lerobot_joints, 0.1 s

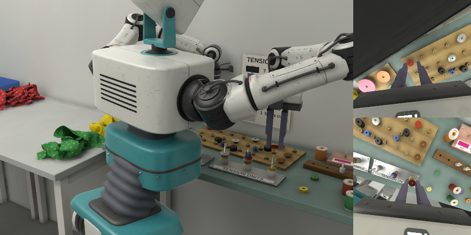R joints 127 49 -118 127 -70 78 -137, 349 -196 109, 0 0 -100, 45 -89 0, 24. L joints 115 37 -122 99 -72 72 -134, 473 195 53, 0 0 -100, -13 -99 0, 33. Torso joints 317. Base. Camera -616 -873 585, 62 72 -33, 76 -65 0
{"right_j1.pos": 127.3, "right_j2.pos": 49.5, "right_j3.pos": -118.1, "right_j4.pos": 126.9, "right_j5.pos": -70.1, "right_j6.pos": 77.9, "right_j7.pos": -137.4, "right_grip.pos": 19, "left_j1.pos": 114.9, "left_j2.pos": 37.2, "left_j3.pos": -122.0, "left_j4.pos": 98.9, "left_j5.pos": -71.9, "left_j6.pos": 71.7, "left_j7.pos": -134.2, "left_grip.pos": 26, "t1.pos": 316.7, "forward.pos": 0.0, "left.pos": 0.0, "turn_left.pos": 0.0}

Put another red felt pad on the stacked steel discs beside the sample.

{"right_j1.pos": 127.3, "right_j2.pos": 49.5, "right_j3.pos": -118.0, "right_j4.pos": 126.8, "right_j5.pos": -70.1, "right_j6.pos": 77.8, "right_j7.pos": -137.4, "right_grip.pos": 14, "left_j1.pos": 114.7, "left_j2.pos": 37.7, "left_j3.pos": -122.1, "left_j4.pos": 98.5, "left_j5.pos": -72.3, "left_j6.pos": 71.6, "left_j7.pos": -134.7, "left_grip.pos": 26, "t1.pos": 316.7, "forward.pos": -0.1, "left.pos": 0.0, "turn_left.pos": 0.0}
